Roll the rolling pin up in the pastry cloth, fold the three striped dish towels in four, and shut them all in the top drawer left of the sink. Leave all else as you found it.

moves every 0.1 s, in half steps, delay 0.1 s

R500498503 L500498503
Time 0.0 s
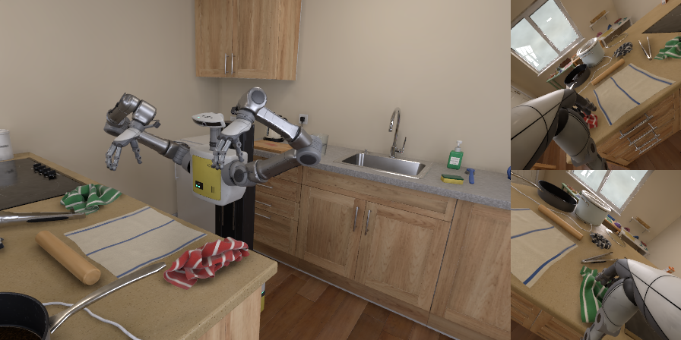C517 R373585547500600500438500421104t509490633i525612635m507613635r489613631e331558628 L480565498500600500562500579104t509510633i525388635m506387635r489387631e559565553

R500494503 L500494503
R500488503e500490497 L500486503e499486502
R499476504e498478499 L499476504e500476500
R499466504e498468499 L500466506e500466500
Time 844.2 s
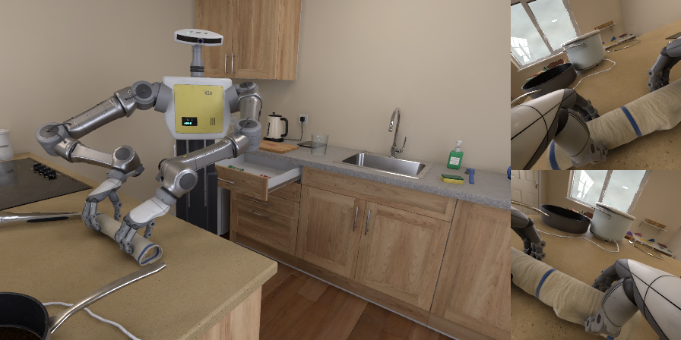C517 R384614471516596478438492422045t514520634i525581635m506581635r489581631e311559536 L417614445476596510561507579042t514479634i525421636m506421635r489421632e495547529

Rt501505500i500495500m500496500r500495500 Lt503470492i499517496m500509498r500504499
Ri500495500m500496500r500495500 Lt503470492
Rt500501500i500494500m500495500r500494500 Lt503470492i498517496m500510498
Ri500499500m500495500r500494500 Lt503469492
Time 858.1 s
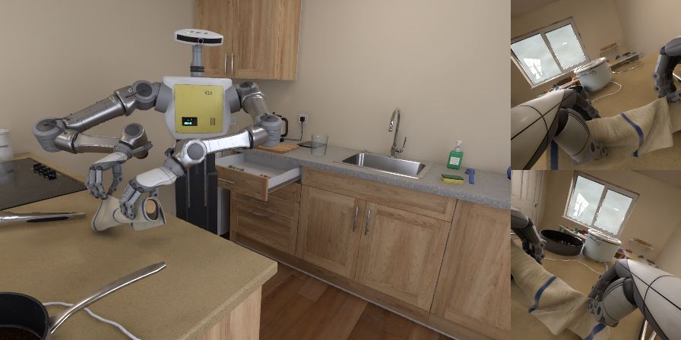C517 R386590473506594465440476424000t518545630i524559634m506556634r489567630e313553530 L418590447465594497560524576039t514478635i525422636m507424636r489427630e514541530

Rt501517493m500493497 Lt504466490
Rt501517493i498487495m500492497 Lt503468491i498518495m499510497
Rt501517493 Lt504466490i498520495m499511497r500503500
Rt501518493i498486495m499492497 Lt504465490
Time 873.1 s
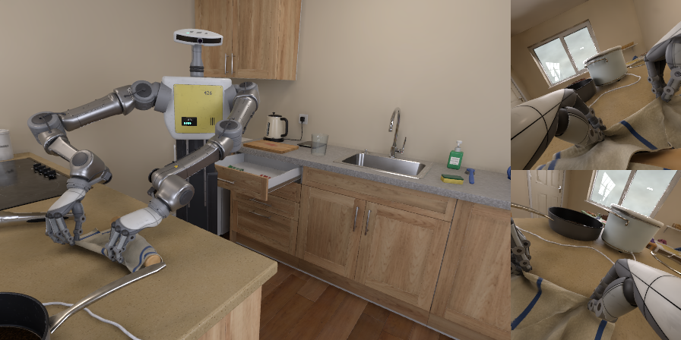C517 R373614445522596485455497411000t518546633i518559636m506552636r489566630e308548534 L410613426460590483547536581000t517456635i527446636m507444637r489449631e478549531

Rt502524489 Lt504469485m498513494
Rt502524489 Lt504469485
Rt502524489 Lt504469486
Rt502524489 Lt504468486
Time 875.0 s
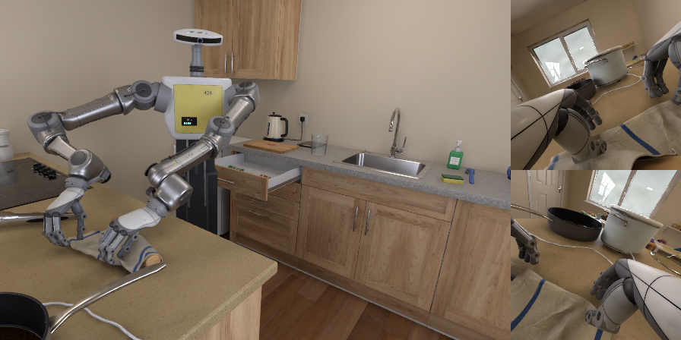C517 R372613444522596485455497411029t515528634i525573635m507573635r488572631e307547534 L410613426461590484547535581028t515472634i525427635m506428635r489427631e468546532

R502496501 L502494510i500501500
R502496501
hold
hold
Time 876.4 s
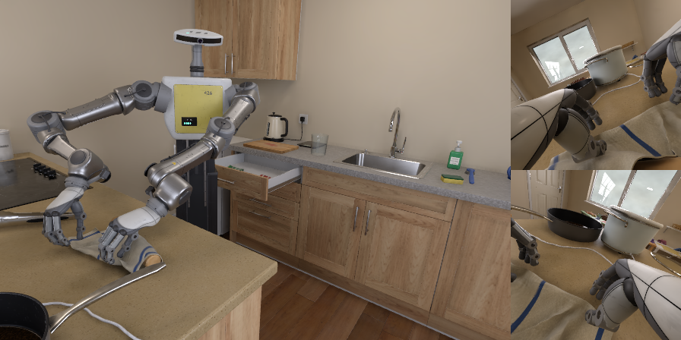C517 R372612443522596485455497411027t515529634i525572635m507572635r488573631e307547533 L409611425461591484547535581027t515471634i525428635m506428635r489427631e470547532

R502470501 L504476514503500500500e530484489
R500472503 L502472510e519482490
R500472503 L502468507501500498500e512480492
R499472502 L502470510e511478491
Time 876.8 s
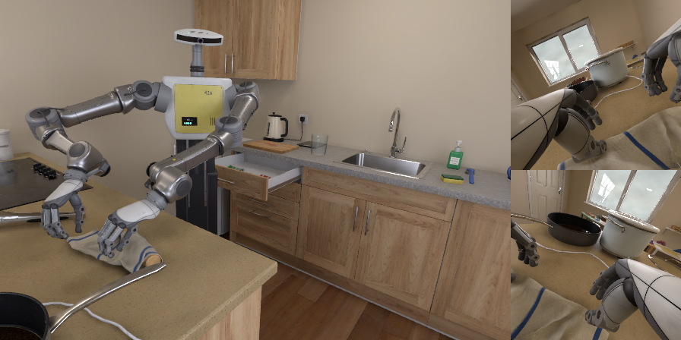C517 R372606443522596485455496411027t515529634i525572635m507572635r488573631e306543533 L410606425462591485547533582027t515471634i525428635m506428635r489427631e478544529

R500472500 L503472508503500500500e507478495
R503482503 L505482510
hold
hold
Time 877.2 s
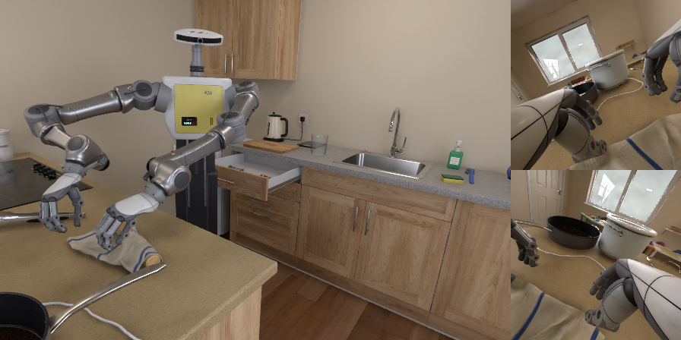C517 R372601443522596485455497411027t515529634i525572635m507572635r488573631e306541533 L410602425462592487548531582027t515471634i525428635m506428635r489427631e481540528

hold
hold
hold
R508472509500496503500t500497500i500503500m500503500r500503500 L512468513501496498500t499504500i500495500m500496500r500496500e538486493
R514446515500492503500t499494499i500507500m500506500r500507500 L524442518503492497500t499506500i500493500m500493500r500494500e574474487
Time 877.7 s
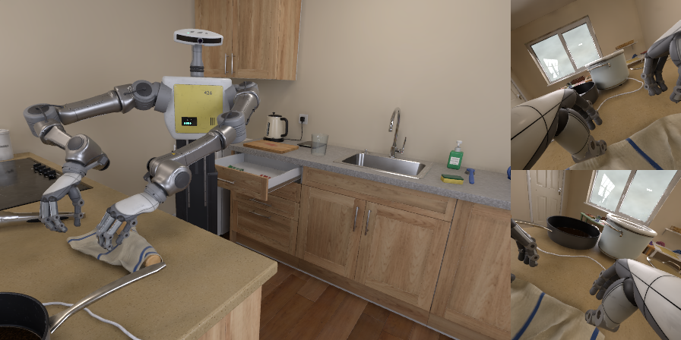C517 R372601443522597485455497411027t515529634i525572635m507572635r488573631e306541533 L410602425462592487547531582027t515472634i525428635m506428635r489427631e481540528

R521432518500488503500t499494500r500506500 L532430525504490495500
R524424521500486503500e495456493 L538426530505488497500m500497500r500497500
R529418522500486503500e497452492 L540420530505486497500
R531420522500484503500e499458492 L545422531505486497500
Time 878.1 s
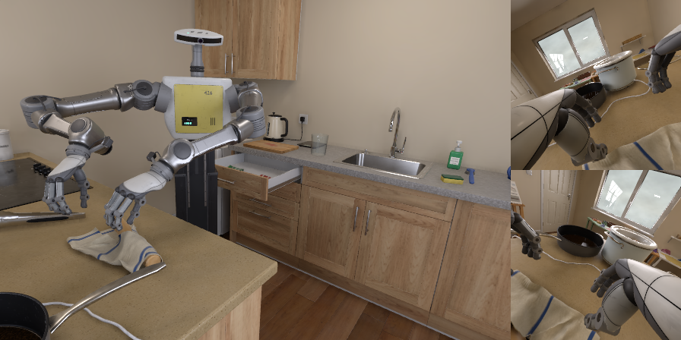C517 R376586447521597487463495407040t514523634i525579635m507578635r488579631e304533532 L417587429467593487541527587040t514477634i525421635m506421635r489421631e498534525

R533430523500484503500e502466491 L546428532507488495500
R536440523500484503500 L549438532507488495500
R539448523499484502500 L551448533507486495500
R541452523499484502500 L555454534505484497500
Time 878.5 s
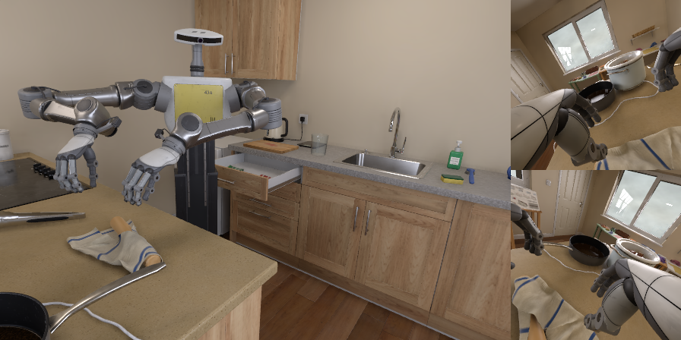C517 R383572451520597489475494403040t514522634i525579635m507578635r488579631e304524531 L427573434471595487532522592040t514477634i525421635m506421635r489421631e513526526

R543454521499486502500 L558456537504484498500
R545458521502486501500 L561458540506484500500e555472516
R550458522500484503500 L561458540507482498500e552466519
R552460519499484502500 L563460541505482497500e550468519
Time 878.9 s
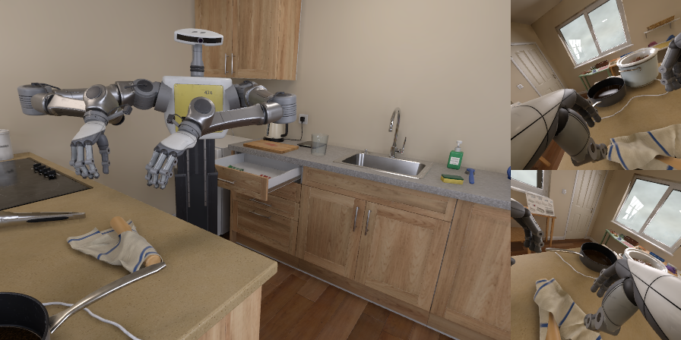C517 R393563455520598491485494401040t514522634i525579635m507578635r488579631e306521528 L440564442474596486520520596040t514477634i525421635m506421635r489421631e527521529

R555462519499486502500 L566462543505484497500
R558462518500486500500 L568464543504484498500
R561464515499484502500 L571466546504482498500
R564468515499484502500e540496463 L574468548507482498500e551472533
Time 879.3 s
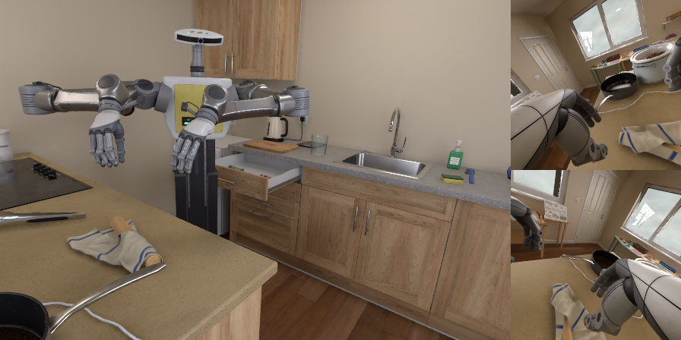C517 R405555459520598492497493400040t514522634i525579635m507578635r488579631e311521522 L453556450477596485508517598040t514477634i525421635m506421635r489421631e539515535

R566470515499484502500 L576472550507482498500e554470536
R569470515499486502500 L577472551505484497500e551468539
R573474513499486502500 L579476552505484497500
R576478513500484500500 L582480555505482497500
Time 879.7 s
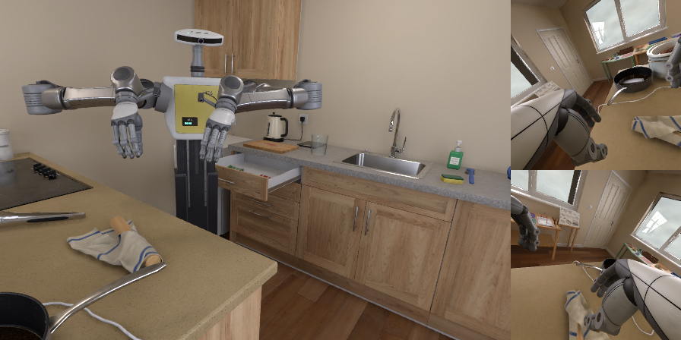C517 R419550461519598494508492401040t514522634i525579635m507578635r488579631e320520514 L470550460480597485495514599040t514477634i525421635m506421635r489421631e551509543

R577480511500484500500 L584482556507482498500
R579482513499486502500 L587484559507482498500e554478557
R582484512499486502500 L588488560505484497500e554478563
R585490512497484500500 L591492563505484497500e550480567
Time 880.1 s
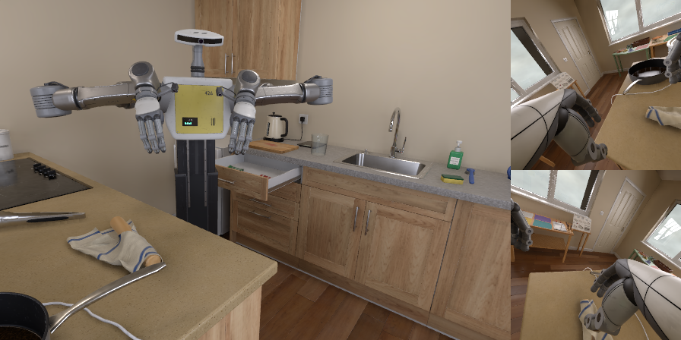C517 R436546463519598496519492402040t514522634i525579635m507578635r488579631e333521505 L488547471483597485482512598040t514477634i525421635m506421635r489421631e564505555

R577494509497486500500 L584496556504484498500e544484565
R547496506 L551498536504490498500e525494538
hold
L497500503
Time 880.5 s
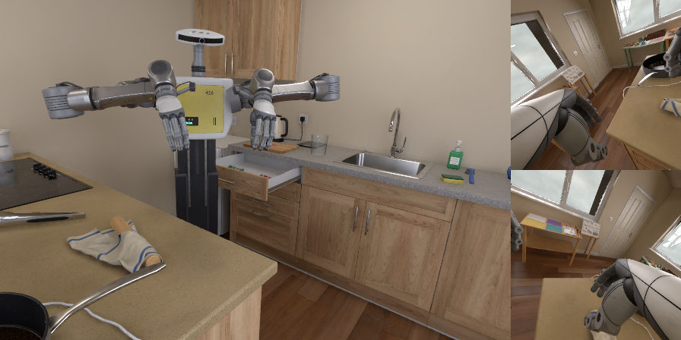C517 R449545464518598496527491404040t514522634i525579635m507578635r488579631e345521499 L502546480485598486473510596040t514477634i525421635m506421635r489421631e573502568

hold
hold
R500498503500498500500
R500498503
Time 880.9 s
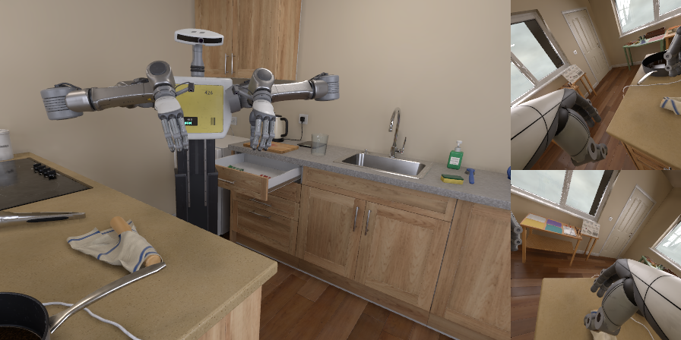C517 R448545464519598496527491404040t514522634i525579635m507578635r488579631e345521499 L502546480486598486473509596040t514477634i525421635m506421635r489421631e573502568

R497498503
hold
hold
hold
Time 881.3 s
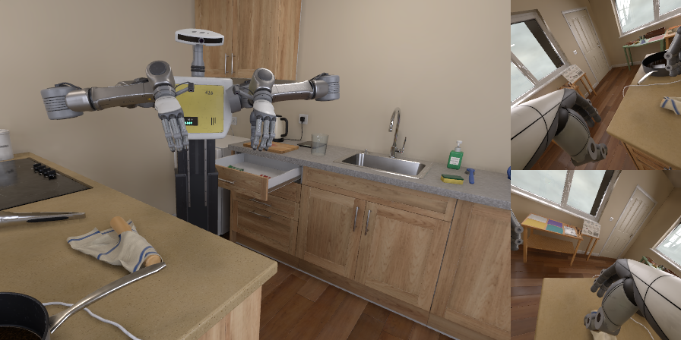C517 R448545464519598496527491404040t514522634i525579635m507578635r488579631e345521499 L502546480486598486473509596040t514477634i525421635m506421635r489421631e573502568

hold
B502502500
B507506499
B515513497
B523519496
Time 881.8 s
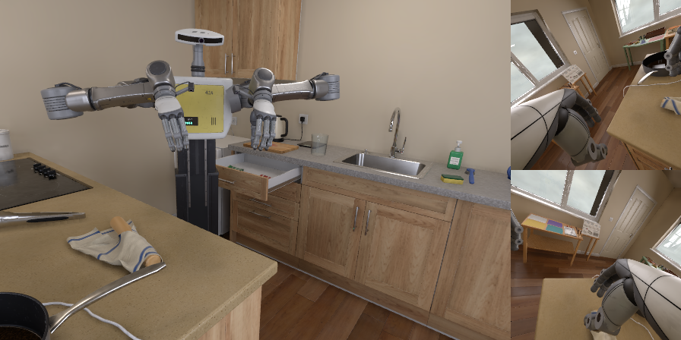C517 R449545463519598496527491404040t514522634i525579635m507578635r488579631e346521498 L502546480486598486473510596040t514477634i525421635m506421635r489421631e575502566

B529525495
B535531494
B541535493
B545539492
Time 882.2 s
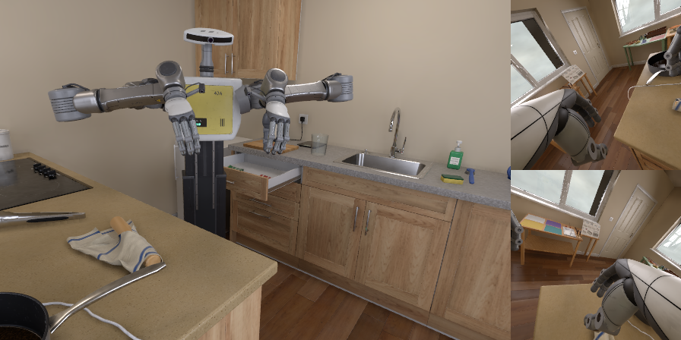C517 R460545454519598496526491404040t514522634i525579635m507578635r488579631e358521491 L514546469485598487475509596040t514477634i525421635m506421635r489421631e587502556

B548541492
B550543491
B551544491
B551544491
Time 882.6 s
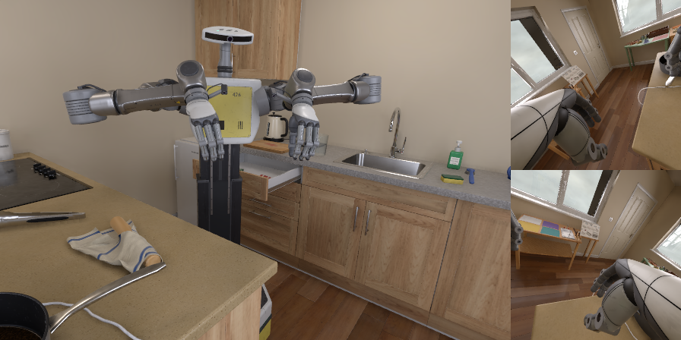C517 R478545438519598496523491403040t514522634i525579635m507578635r488579631e376521478 L532546452485598487477509597040t514477634i525421635m506421635r489421631e607502537

B549542492
B546540492
B543537492
B538533493
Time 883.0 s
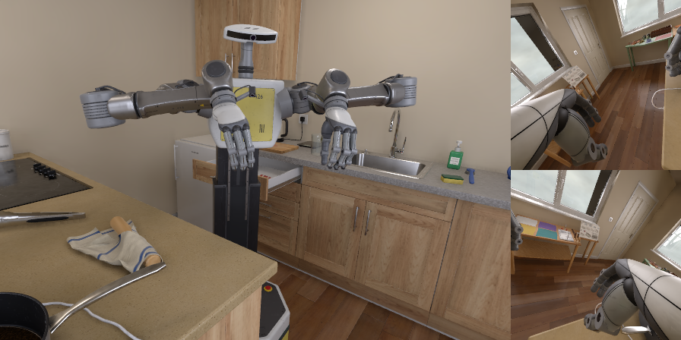C517 R497545421518598495521491403040t514522634i525579635m507578635r488579631e395521464 L551546434485598487480509597040t514477634i525421635m506421635r489421631e628502517

B532528495
B526522496
B519516497
B511510498
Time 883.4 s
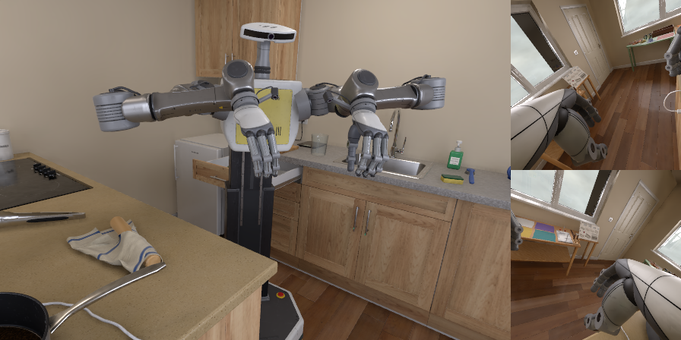C517 R509545410518598495519491402040t514522634i525579635m507578635r488579631e408521454 L564546422484598488481509598040t514477634i525421635m506421635r489421631e642502503

hold
hold
hold
hold
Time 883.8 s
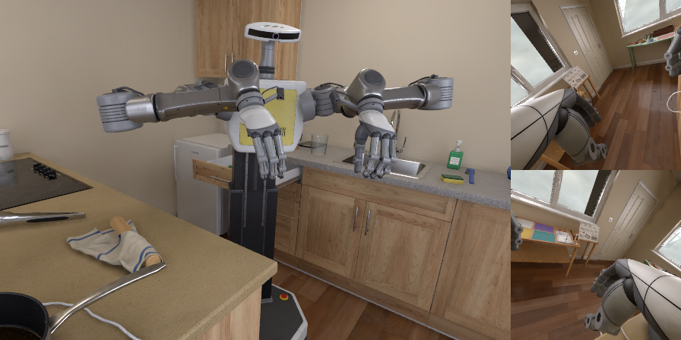C517 R511545408518598495519491402040t514522634i525579635m507578635r488579631e411521452 L566546420484598488482509598040t514477634i525421635m506421635r489421631e645502500

hold
hold
hold
hold
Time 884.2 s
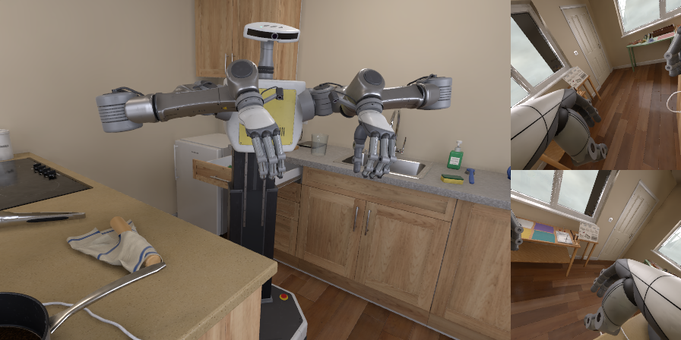C517 R511545408519598495519491402040t514522634i525579635m507578635r488579631e411521452 L566546419484598488482509598040t514477634i525421635m506421635r489421631e644502500

hold
B500500495
B500501483
B501502468
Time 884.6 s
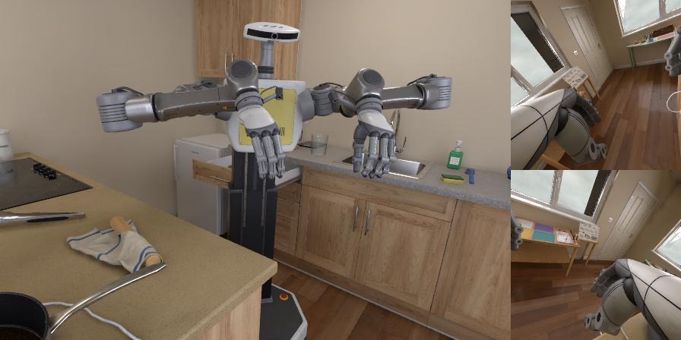C517 R510545408518598495518491402040t514522634i525579635m507578635r488579631e410521453 L565546419484598488482509598040t514477634i525421635m506421635r489421631e644502500

B501503454
B501504443
B501504434
B502504429
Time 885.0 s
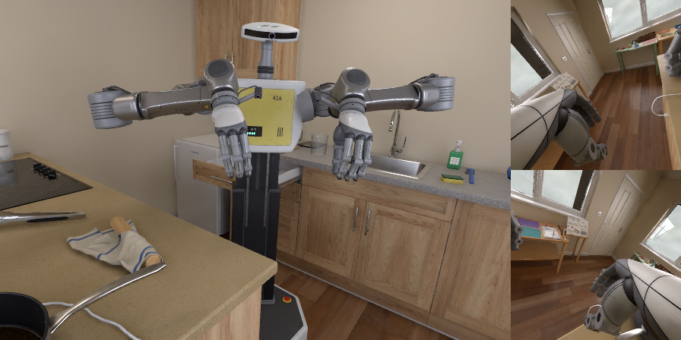C517 R491545409518598492506491401040t514522634i525579635m507578635r488579631e397521466 L547546413483598490495509599040t514477634i525421635m506421635r489421631e635502483

B502505428
B501505429
B501504434
L502498504 B501503443
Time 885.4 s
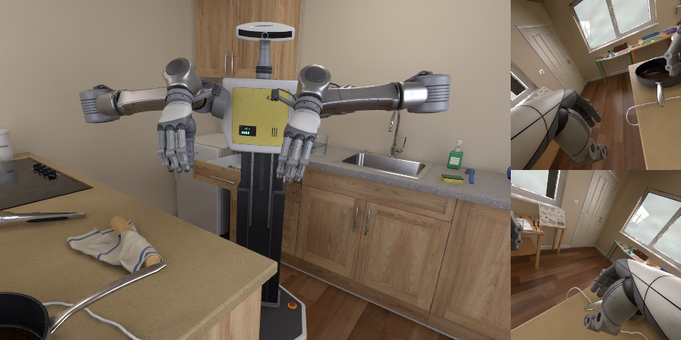C517 R459545416516598489485491402040t514522634i525579635m507578635r488579631e380521491 L514546408481598494516509598040t514477634i525421635m506421635r489421631e616502457

B501503456
B500502469
B500501484
B499500490
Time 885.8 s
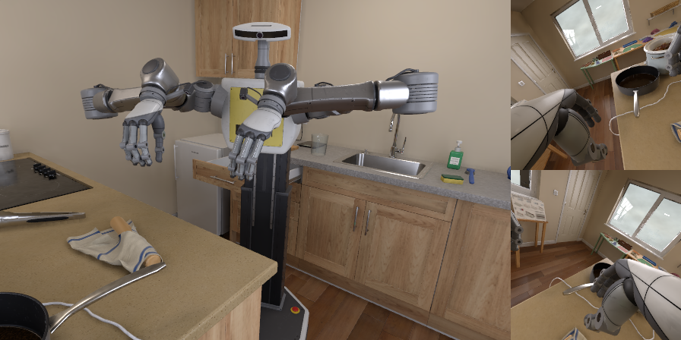C517 R439545424514598487471491405040t514522634i525579635m507578635r488579631e371521509 L493546409481598496529509595040t514477634i525421635m506421635r489421631e600502443

B496500481
B493501464
B490501449
B487501439
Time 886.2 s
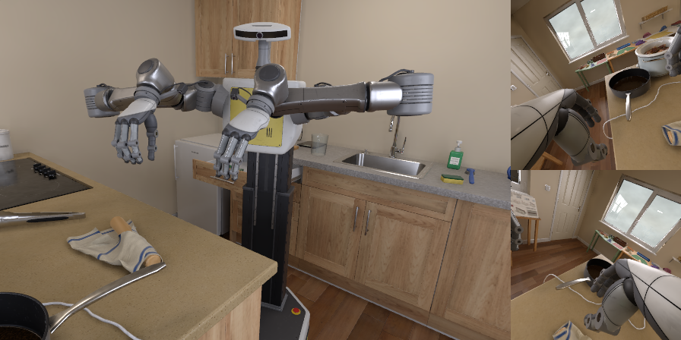C517 R431545430513598486465491407040t514522634i525579635m507578635r488579631e368521520 L484546411480598498535509593040t514477634i525421635m506421635r489421631e593502439

B486501434
B486501435
B488501442
R504500498 B490501452
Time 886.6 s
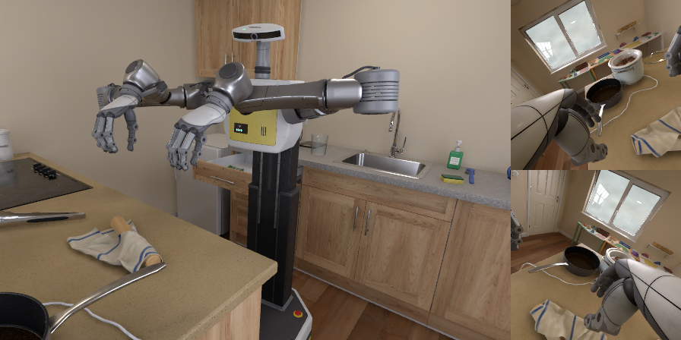C517 R408545454510598484448491415040t514522634i525579635m507578635r488579631e364521553 L456546425480598501552509585040t514477634i525421635m506421635r489421631e569502432

B493501467
B497501485
hold
hold
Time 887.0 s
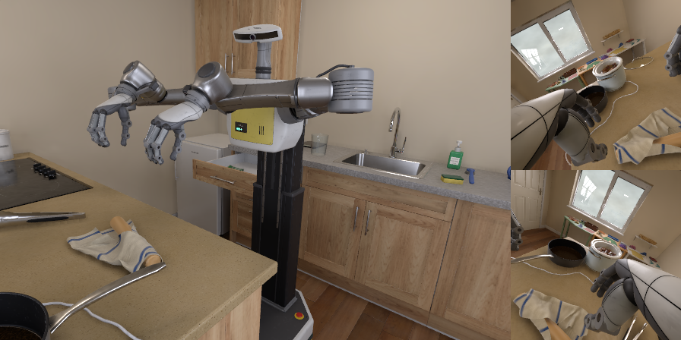C517 R398545467509598482440491421040t514522634i525579635m507578635r488579631e364521571 L443546435481598503561509579040t514477634i525421635m506421635r489421631e556502429

hold
hold
hold
R502500504 L502500504
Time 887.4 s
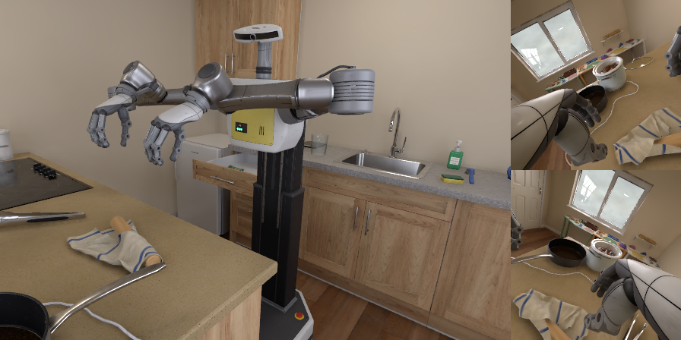C517 R398545467509598483440491421040t514522634i525579635m507578635r488579631e364521571 L444546434480598503561509579040t514477634i525421635m506421635r489421631e556502429

R502512501e501516496 L502512501e496516499
R502526501e501530496 L502526501e496530499
R502540501e501542498 L500540500e496542499
R502546501e501544498 L502546501e496546499
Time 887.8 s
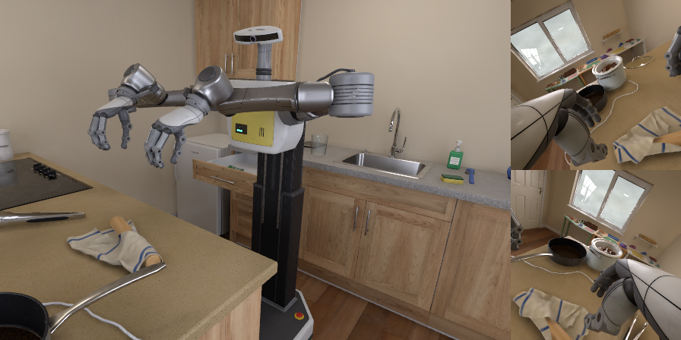C517 R398548467509598483440491421040t514522634i525579635m507578635r488579631e364524571 L444549434480598503560509579040t514477634i525421635m506421635r489421631e556505429

R502540501e501540498 L500540503e496542499
R500532503e500536497 L502532504e497536500
R500534503e500540497 L503534503e497540500
R502540501e500546497 L503542503e497546500
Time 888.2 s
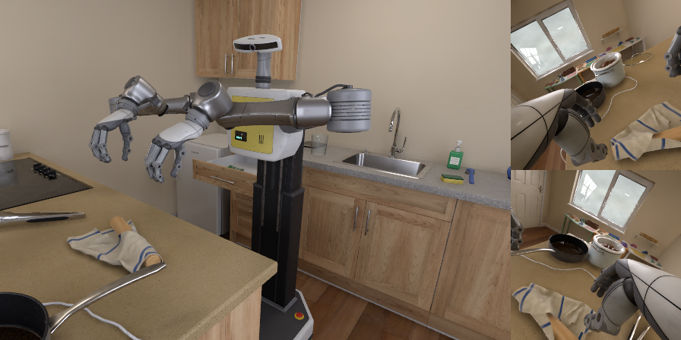C517 R398557467509598483440491420040t514522634i525579635m507578635r488579631e364532571 L444558434480598503560509579040t514477634i525421635m506421635r489421631e556513429

R502542501e501548496 L502544501e496548499
R502540501e501544498 L500540500e496544499
R502534504e501536498 L500532503e496538499
R502530504e500532497 L502528504e497534500
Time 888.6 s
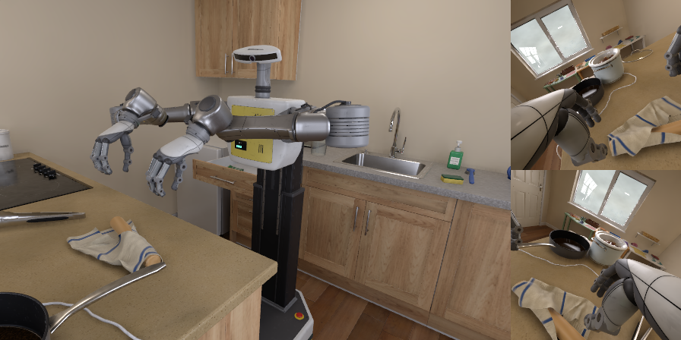C517 R398567467509598483440491420040t514522634i525579635m507578635r488579631e364542571 L444568434480598503560509579040t514477634i525421635m506421635r489421631e556523429

R502534504e500538497 L502534504e497538500
R502532501e501540496 L502534501e497540500
R500522500e501532496 L500522500e497532500
L502508501
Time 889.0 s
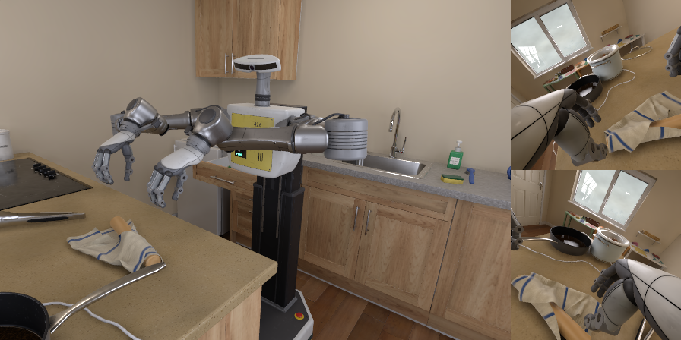C517 R398574467509598483440491421040t514522634i525579635m507578635r488579631e364549571 L444575434480598503560509579040t514477634i525421635m506421635r489421631e556530429

hold
hold
hold
hold
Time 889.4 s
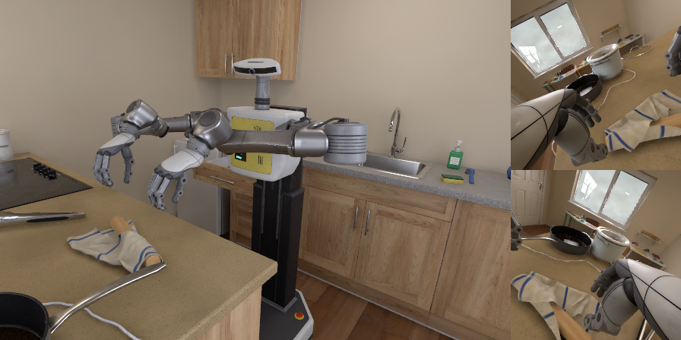C517 R398575467508598483440491421040t514522634i525579635m507578635r488579631e364551571 L444576434480598503560509579040t514477634i525421635m506421635r489421631e557532429

R481522491503498503500t501504500i500499500m500498500r500498500 L482510508496502499500t500498500i500502500m500502500r500502500
R460542482506496505500t501505500i500496500m500495500r500495500 L467522517489506498500t501495500i500505500m500505500r500505500
R453550478508496507500 L460528519487508497500r500505500
R455546479508496507500i500496500 L463528518487508497500t501496500i500505500m500505500r500505500
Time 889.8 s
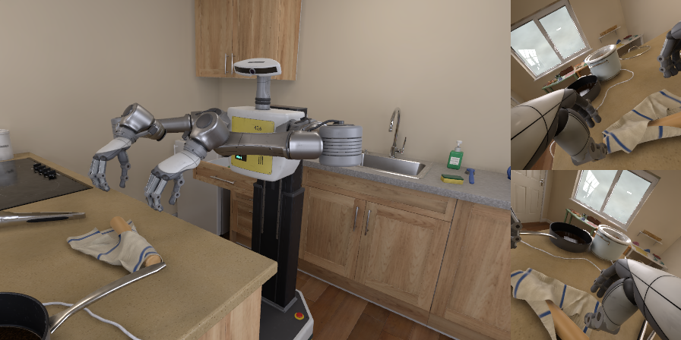C517 R394580465507599485441492419035t514525634i525578635m507576635r488577631e364553570 L440578435481598500562512577036t514475634i525423635m506423635r489423631e552534429

R463546481508496507500t501507499 L469528518486508498500t500497500i500504500
R469544484506496508500t500501500i500500501 L472528518487506500500t500495499i499503499r500502500
R474542488508494509500t500499500i500499500 L474528515489506498500t500501500i500501500
R476540488508494507500i500499500 L475530513489506498500t500499500i500501500e463518503
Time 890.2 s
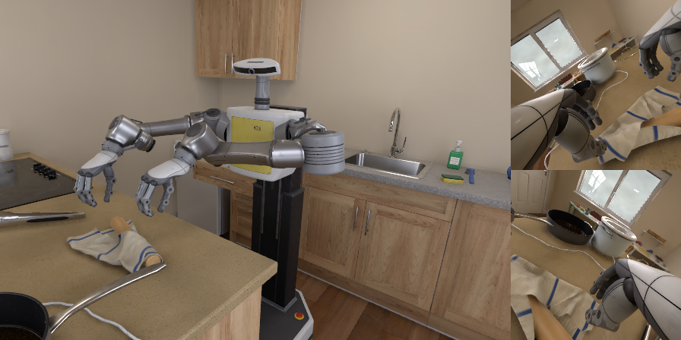C517 R385590461503600492444495417027t515531634i525574635m507573635r488574631e365556569 L433585438483598492567518572025t515470634i525429635m506428635r489428631e543539429

R484540491506496505500 L478530513489506498500t500490498i500506499m500503499
R490540494505498504500 L481530513492506501500t500501500i500500501m500501500
R494538495503498503500 L485530511493504502500t500498500i500501500m500501500
R495536496502496501500e504514495 L487532509495504503500t499505502i500497501m500499501
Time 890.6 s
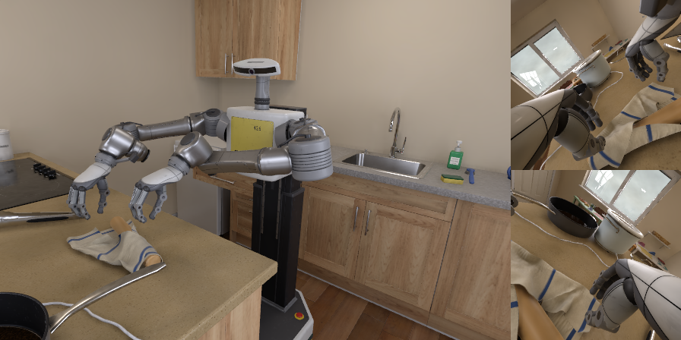C517 R381599459499600497447497415030t515528634i525573635m507573635r488574631e366559567 L428591440484598485570522568018t516465633i525432635m506430635r489428631e536543429

R494534498501498498500 L488532508496504505500i500498500
R496532499501498498500 L488532508
R498534499501498498500 L491532508497502503500t500501500
R500530497501496498500 L493532508496502505500
